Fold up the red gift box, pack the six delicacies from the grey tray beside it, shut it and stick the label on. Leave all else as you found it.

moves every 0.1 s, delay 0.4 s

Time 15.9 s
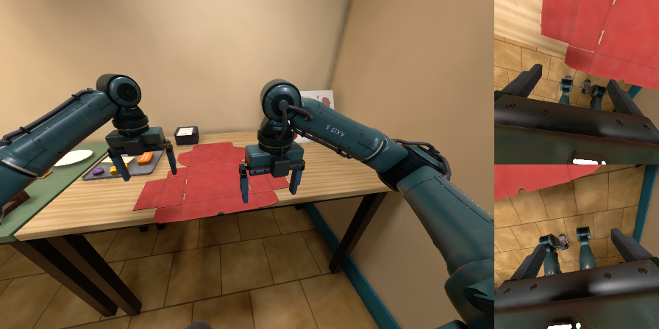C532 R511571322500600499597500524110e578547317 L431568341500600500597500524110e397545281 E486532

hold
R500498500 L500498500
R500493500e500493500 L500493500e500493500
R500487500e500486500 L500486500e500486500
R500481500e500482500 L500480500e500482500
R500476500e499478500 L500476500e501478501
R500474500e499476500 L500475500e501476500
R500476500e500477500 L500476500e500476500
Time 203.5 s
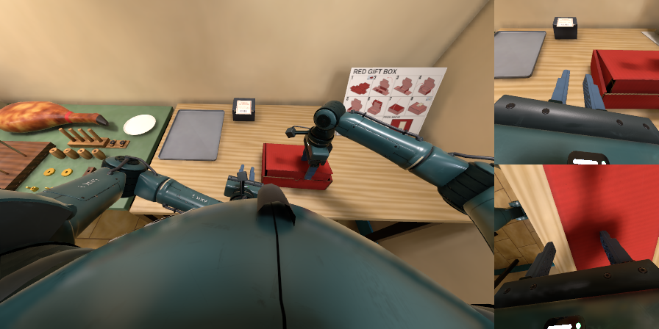C555 R550624330499600490508510599076e602566281 L497620330509531595597520484024e423584299 E507555

R499516495497500500500
R499519495
R499520497500500500500
R500518498
R500514499
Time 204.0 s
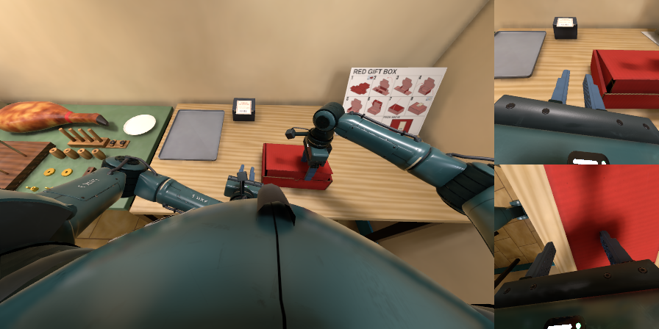C555 R550626329499599489508511599076e602567281 L497620330509531595597520484024e423584299 E507555

R500509499
R500505499499500500500
R500492499501500500500
R500476499504500500500
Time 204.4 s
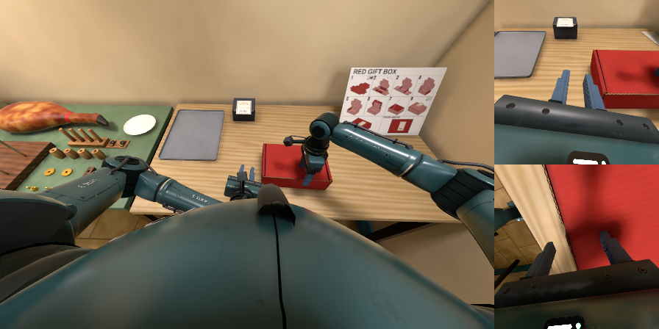C555 R550633328499599489509511599075e601570280 L497620330509531595597520484024e423584299 E507555

R500463500506500500500
R500463499506500500500
R500477500
R500493500
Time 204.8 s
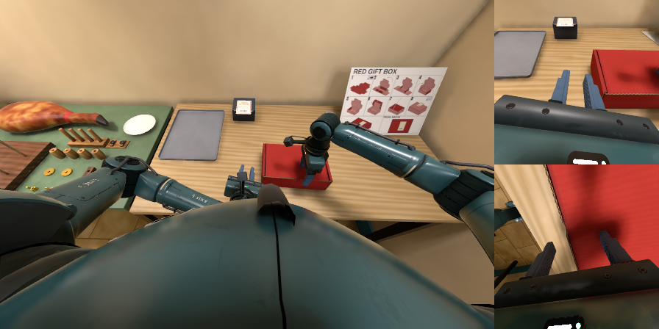C555 R550628328499600493509507599076e603568278 L497620330509531595597520484024e423584299 E507555

hold
R500500500500500500500
R500497500500500500460 L500498501500500500503
R503482499501503500460 L500485504
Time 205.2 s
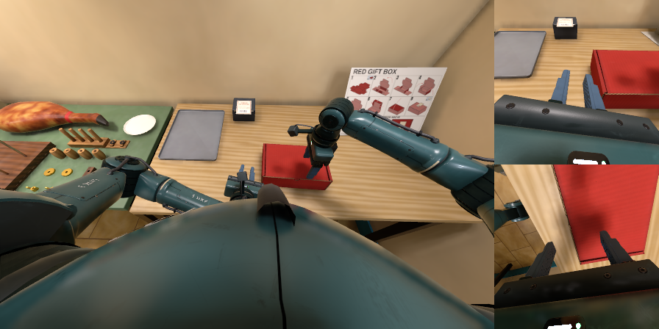C555 R550618328499600499509501600076e606565278 L497620330509531595597520484024e423584299 E507555

R507466498502506501460 L500472509500501502500
R511465497504514503466e516484491 L502469518501505512500e498476517
R513471496506521505500 L503473528501509524500e499466523
R516476495507523505500 L504478536501512530500e499462522
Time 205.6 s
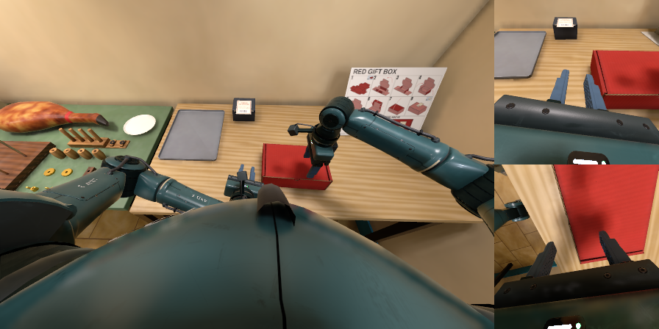C555 R550617328499600499509501600069e606565278 L497619330509531595597520484027e423584299 E507555

R518476495507523505500 L503482539501512531500e499462520
R518476495507524505500 L503483541501512531500e500461518
R518476495507524505500 L503483542501513531500e501461515
R518477495507524505500 L503483542501513530500e504460513
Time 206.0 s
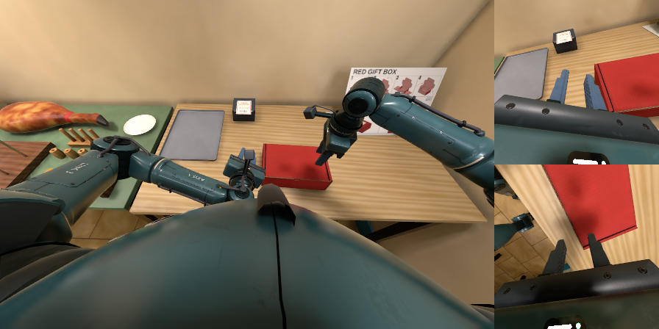C555 R555603327495600507533495594033e612559274 L498606340510532594587542476027e421575306 E507555

R519477495507524505500 L503483541501512530500
R519476495507524505500 L503482541502512531500
R519476495507523505500 L503484539501512530500
R519476495507523505500 L502487532501510524500
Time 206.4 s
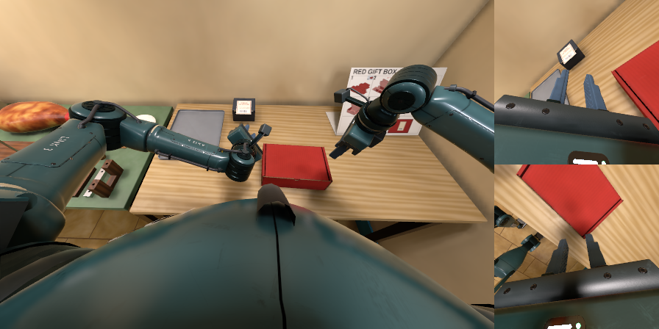C555 R563592324493598520564489576030e620555265 L499599358512536592553576463027e422558313 E507555

R519476495507524505500 L501490523501507518500
R520476494508524505500 L501494512500504510500
R520477494507523505500
R516481496505519504500
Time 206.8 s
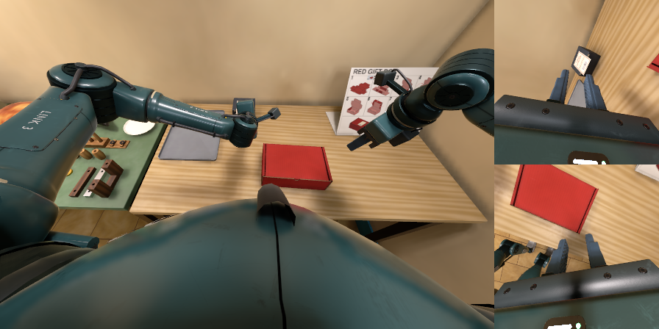C555 R571581322496594533588488547030e625551256 L500592375511540591508591459027e425542317 E507555

R511486497504513502500
R506493499502507501500
hold
R500500500500500500500
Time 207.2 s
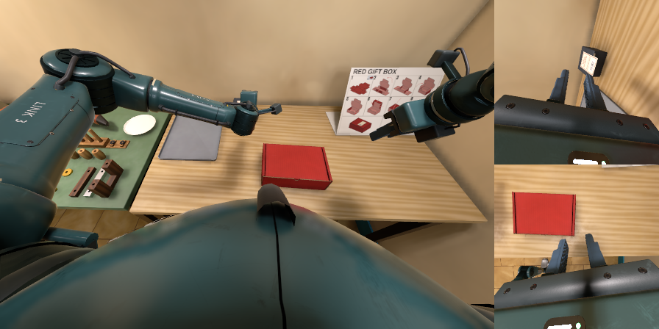C555 R579571320503590543599491512030e629546247 L501589380511541591495591459027e427538318 E507555

hold
B501500500
R500500500 B509498504
B523496511
B539494518
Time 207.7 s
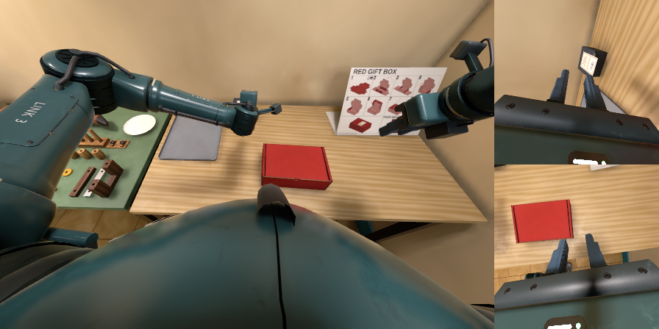C555 R582568319505589545600492503030e630544245 L501590380511541591495591459027e427538318 E507555

B548493522
B550492522
B544493520
L500499499 B531495514
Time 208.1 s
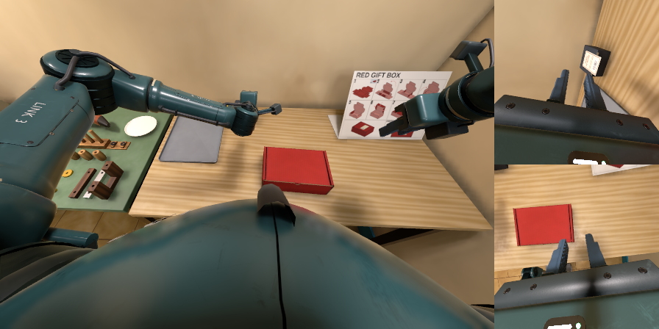C555 R582568320505589546600492503030e629544243 L501589380511541591495591460027e427538318 E507555

B514498507
hold
hold
hold
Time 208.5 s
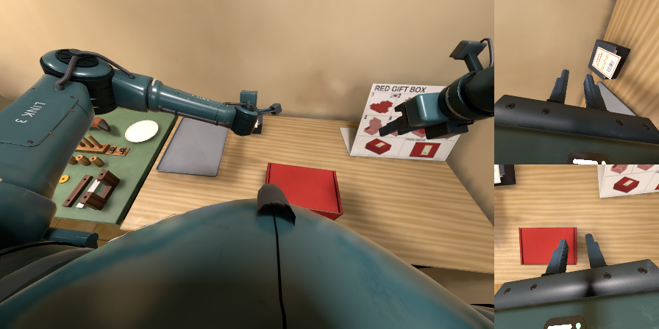C555 R581569319505589545600492503030e629544242 L501590379511541590495591459027e427538316 E507555

hold
hold
hold
L499511499
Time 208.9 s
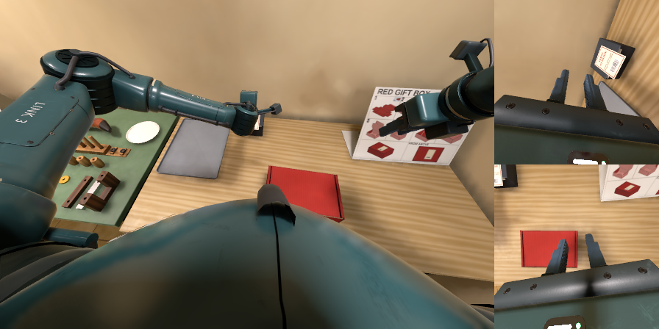C555 R582568319505589546600492503030e630544246 L501589380511541591495591459027e427538319 E507555

L498524500
L497536502501500500500
L497541504503500500500e507526498
L499542508506500499500e513530497
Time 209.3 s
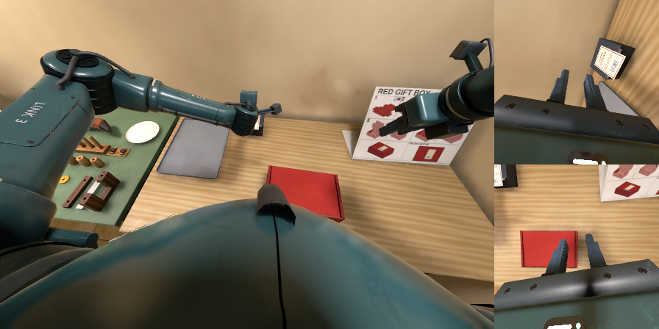C555 R582568319505589546600492503030e630544245 L501590380511541591495591460027e427538318 E507555

L500539512510500499500e516533495
L501531512510500499500e517528495
L501522510507500499500e513521495
L501511506
